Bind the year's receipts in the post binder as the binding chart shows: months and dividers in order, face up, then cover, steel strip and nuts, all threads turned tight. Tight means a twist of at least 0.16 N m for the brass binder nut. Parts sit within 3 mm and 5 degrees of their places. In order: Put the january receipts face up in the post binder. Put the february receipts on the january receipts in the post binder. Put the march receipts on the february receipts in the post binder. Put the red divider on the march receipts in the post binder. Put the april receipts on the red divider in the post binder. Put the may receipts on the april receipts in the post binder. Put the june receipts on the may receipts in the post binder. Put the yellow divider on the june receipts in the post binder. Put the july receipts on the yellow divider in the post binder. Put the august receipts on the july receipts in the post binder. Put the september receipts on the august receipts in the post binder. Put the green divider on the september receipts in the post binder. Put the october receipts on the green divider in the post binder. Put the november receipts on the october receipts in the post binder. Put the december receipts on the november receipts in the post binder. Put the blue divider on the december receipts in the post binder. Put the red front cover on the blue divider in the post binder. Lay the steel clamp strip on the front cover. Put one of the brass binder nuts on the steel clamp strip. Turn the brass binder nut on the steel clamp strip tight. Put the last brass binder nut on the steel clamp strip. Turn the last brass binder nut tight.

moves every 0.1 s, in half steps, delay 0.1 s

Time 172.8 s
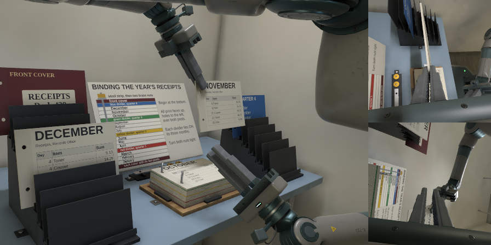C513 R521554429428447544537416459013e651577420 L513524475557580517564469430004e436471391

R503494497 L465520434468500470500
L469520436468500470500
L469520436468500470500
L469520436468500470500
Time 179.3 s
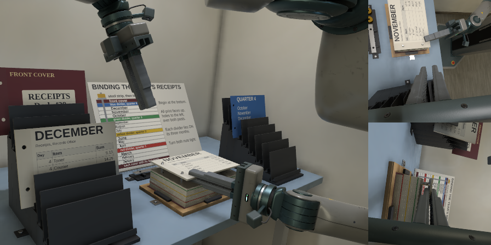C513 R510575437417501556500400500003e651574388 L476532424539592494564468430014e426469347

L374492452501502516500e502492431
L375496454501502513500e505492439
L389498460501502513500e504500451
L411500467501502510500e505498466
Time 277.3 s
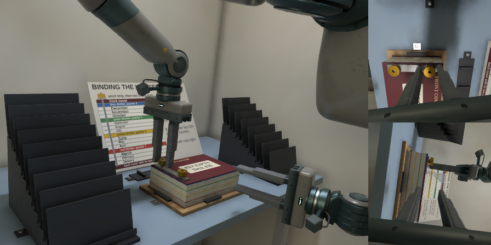C513 R539573434417501556500400501040e679564390 L491575451500600500422500562035e442459401

L501500499
L501500499501476501500
L501498499500434500500
L501498499500398500500e497508497
L500498500500378500500
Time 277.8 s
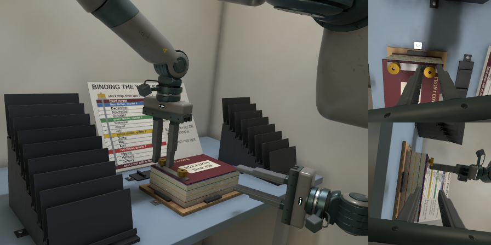C513 R539573434417501556500400501040e679564390 L491575451500600501414500551035e441460401

L499498499500370500500
L499498499500368500500
L500498497500368500500e495516491
L503498497500368500500
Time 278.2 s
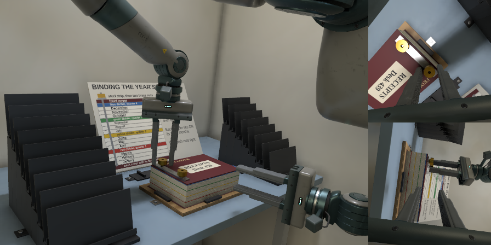C513 R539573434417501556500400501040e679564390 L491575451500600500402500479035e440463399

L503498497500368500500
L501498499500366500500e495514494
Re498496504 L501498499500366500500
L501498499501368499500
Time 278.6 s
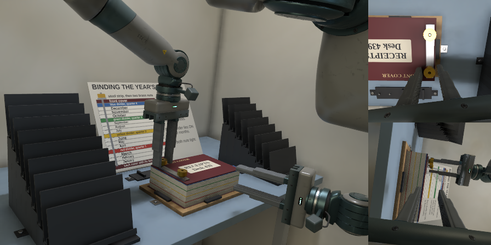C513 R539573434417501556500400501040e679565389 L491575451500600500445500416035e440465398

L501500499501368499500
L501498499501368499500e496516493
L501498499500368500500
L503498500500368500500
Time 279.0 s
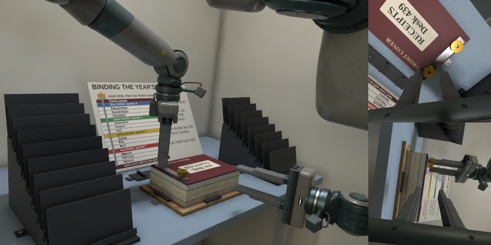C513 R538573434417501556500400501040e679565389 L491575451500600500521500402035e438469396

L503498500500368500500
L501498499500368500500e496520493
L501500499500368500500
L501498499500368500500
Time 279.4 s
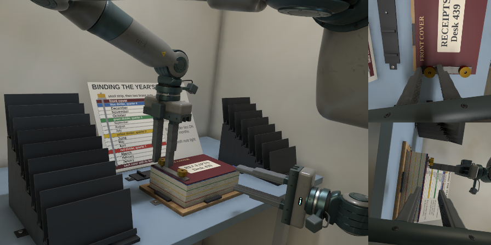C513 R538573434417501556500400501040e679564389 L491575451500600500584500445035e438472395

L501498499500366500500e497516494
L501498499500366500500
L501498499501368501500
L501498499501368501500
